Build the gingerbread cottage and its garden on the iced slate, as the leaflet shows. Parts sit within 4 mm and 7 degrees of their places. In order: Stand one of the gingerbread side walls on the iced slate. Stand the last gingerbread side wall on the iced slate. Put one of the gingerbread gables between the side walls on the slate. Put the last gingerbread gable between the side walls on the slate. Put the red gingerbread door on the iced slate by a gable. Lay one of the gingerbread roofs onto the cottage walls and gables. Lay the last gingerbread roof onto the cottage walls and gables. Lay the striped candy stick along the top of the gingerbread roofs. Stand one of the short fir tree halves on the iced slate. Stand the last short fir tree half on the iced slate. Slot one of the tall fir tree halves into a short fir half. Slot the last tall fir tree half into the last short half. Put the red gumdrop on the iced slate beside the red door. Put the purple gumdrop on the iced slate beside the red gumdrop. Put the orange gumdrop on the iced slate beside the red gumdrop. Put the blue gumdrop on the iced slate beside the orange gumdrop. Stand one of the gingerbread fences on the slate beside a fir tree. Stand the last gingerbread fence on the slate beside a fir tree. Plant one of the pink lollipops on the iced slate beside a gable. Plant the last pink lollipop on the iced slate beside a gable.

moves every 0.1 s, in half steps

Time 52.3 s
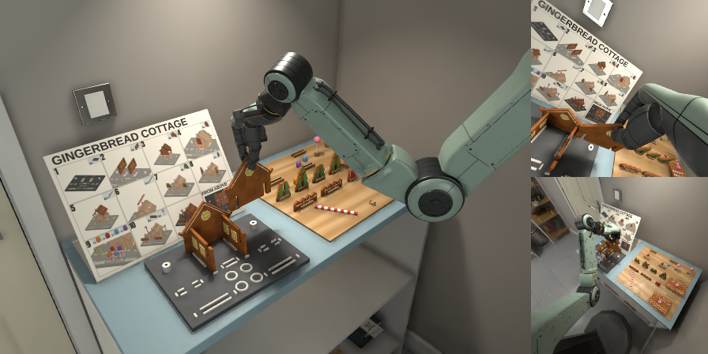C530 R484606447496600505450493586000t519544649i522565651m508554576r486552568e573602405

R454482411
R454482411500502500500
R460496420
R466516435499500499500
R477532458
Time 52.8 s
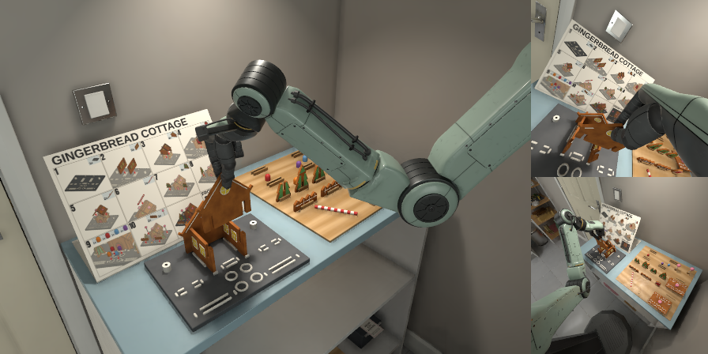C530 R472605424497600505451494587000t519544649i522565651m508554576r486552568e565597395

R491538481
R499530496
hold
hold
hold
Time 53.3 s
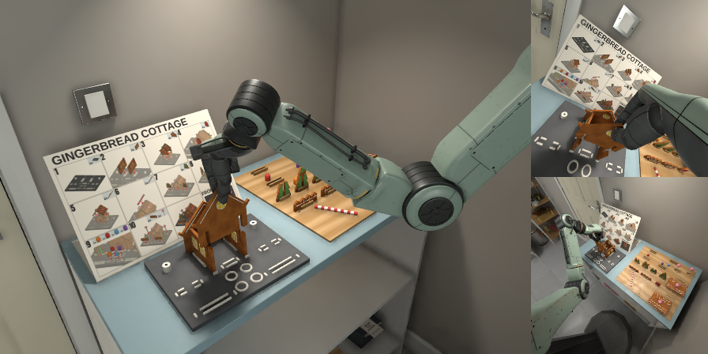C530 R471611422497600505451494587000t519544649i522565651m508554576r486552568e566598394

R500500500
R501502501501502501500
R503504500501506504500
R503506500503506506500
R500508500
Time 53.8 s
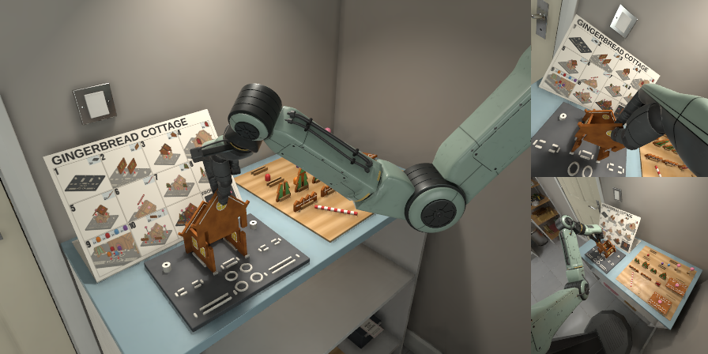C530 R471611422494600506453492588000t519544649i522565651m508554576r486552568e567599394

R500510500
R500510500t503513496i502486495
R501510501
R500510500
R500510500
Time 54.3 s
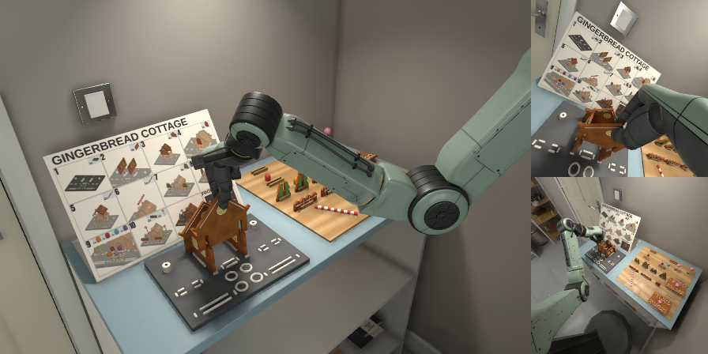C530 R471614422494600507454491588000t519544649i522565651m508554576r486552568e569600394

R501510499
R503510500
R500510500
R500510500
R500510500
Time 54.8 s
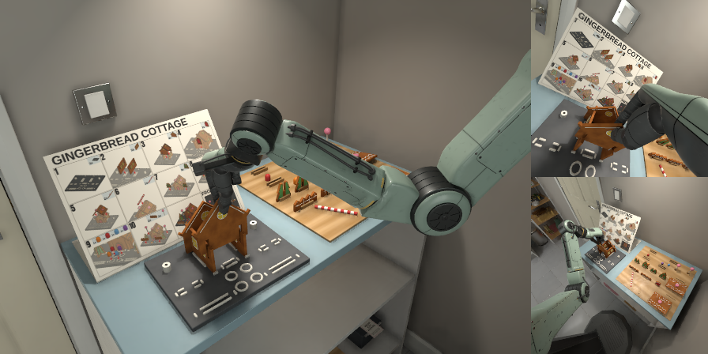C530 R471617422494600507454492588000t519544649i522565651m508554576r486552568e570601394

R500510500
R501510501
R501510501
R500510500
R500510500
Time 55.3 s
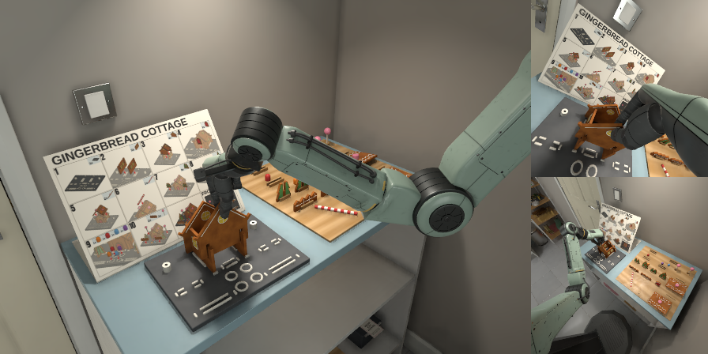C530 R471620422494600507454491588000t519544649i522565651m508554576r486552568e571601394

R501510499
R500510500
R500508500
R500508500
R500510500
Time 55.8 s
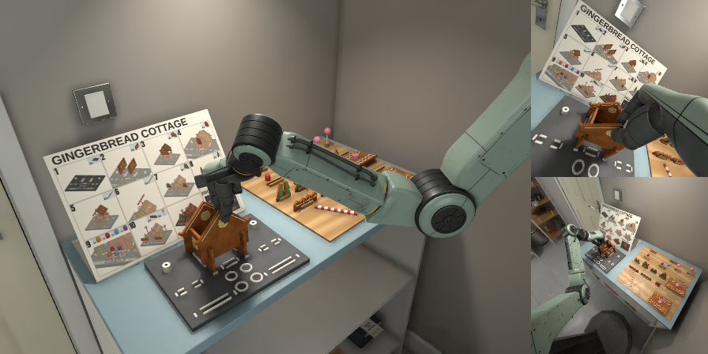C530 R471623422494600507454491588000t519544649i522565651m508554576r486552568e572602394

R500510500
R503510500
R503510500
R500510500
R500510500
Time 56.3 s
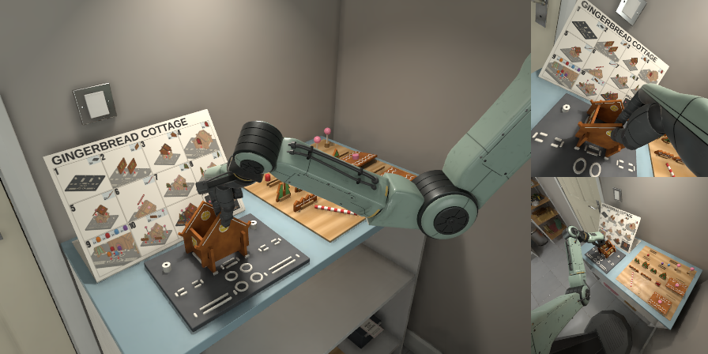C530 R471626422494600507454491588000t519544649i522565651m508554576r486552568e573602394

R500510500
R500510500
R500510500
R500510500
R500510500
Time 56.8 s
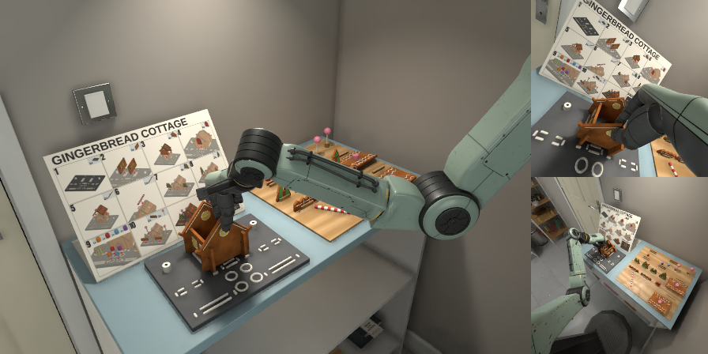C530 R471629422494600507454491588000t519544649i522565651m508554576r486552568e574603394

hold
R500502500
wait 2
Rt503510497i502490497
R500500500t501503499i501497499
Rt500499500i500501500
hold
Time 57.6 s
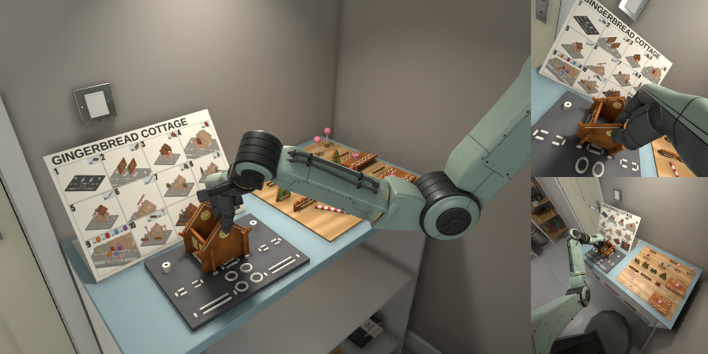C530 R471630422494600507454491588000t519543649i522566651m508554576r486552568e574603394

Rt500499500
Rt500499500i500501500
Rt500497500i499503500
R500496500t501493500i499509499m500499503r500498503
R500480500t500491500i498511499m500498505r500499506
R501460501t500490500i499511499m500499509r500499506
R508448509504496499500t500490500i499510500m500501506r500499507
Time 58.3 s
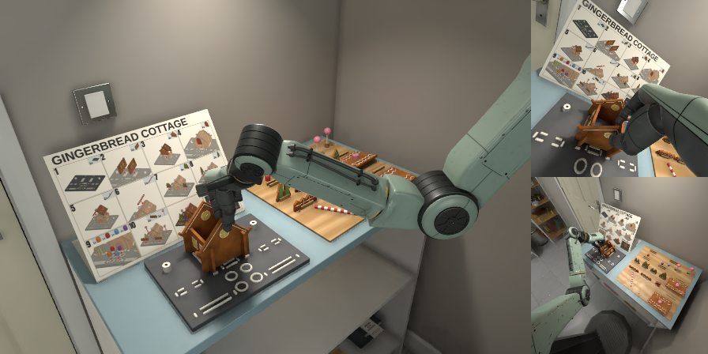C530 R471626422494600507454491588012t519533649i521577650m508552581r486551573e573602394

R521450519507490496500t500489500i499510500m500501505r500498505
R537472533513482496500t500493500r500498505
R553498547518474496500t500497500m499500503
R558510552520472495500
R559512554520472495500m500500502
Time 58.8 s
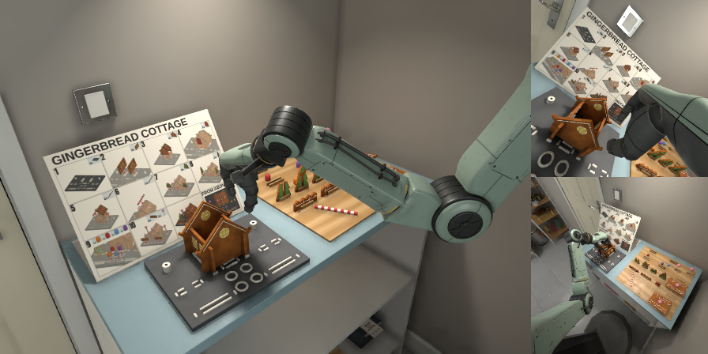C530 R482620432495598519438482576027t519524649i520587650m508553587r487548580e583608397

R557512554520472495500
R557512554520470495500m500499502
R559512554520470495500
R559512554521472496500
R559512554521472496500
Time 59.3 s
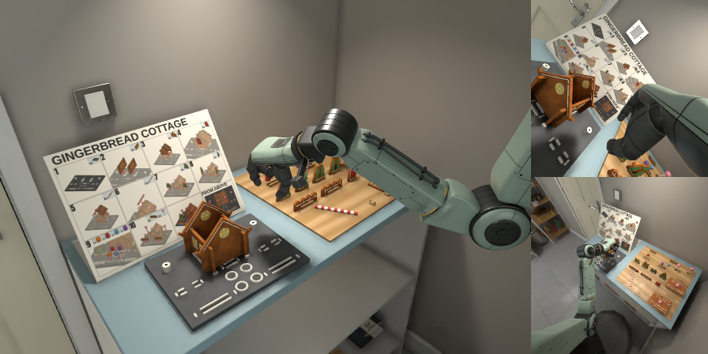C530 R498623448492593536418474551026t519524649i520588650m508552590r487548580e605614399

R559514554520472495500
R558512552520472495500
R558512552521472496500
R559512554521472496500
R559514554520472495500
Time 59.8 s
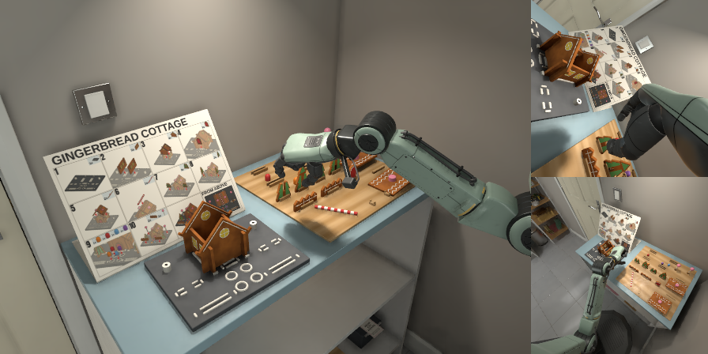C530 R514626463485585550407471522026t519524649i520588650m508552590r487548580e623617395

R555512552518474496500
R553512549518474496500
R551512548518474496500
R551512548517476495500
R553510549519476493500
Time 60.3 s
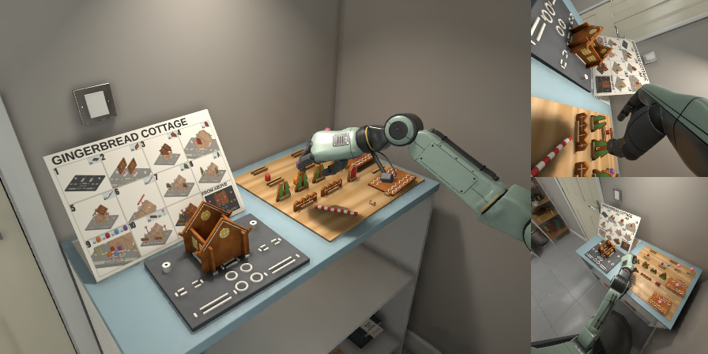C530 R527628475475578558404472495026t519524649i520588650m508552590r487548580e629616390

R554512551520476495500
R554512551518474496500
R557512554519472493500
R559512557521472493500
R559514557520472495500
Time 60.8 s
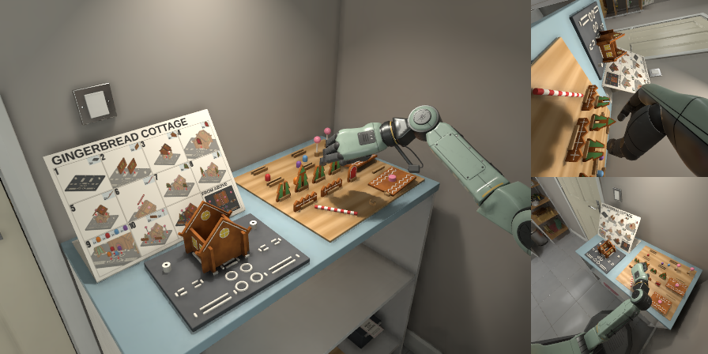C530 R544631491461567564409481464026t519524649i520588650m508552590r487548580e625617393

R558512558519472493500
R557512557520472492500
R555514555520474492500
R550516549516476493500
R540520539511480495500
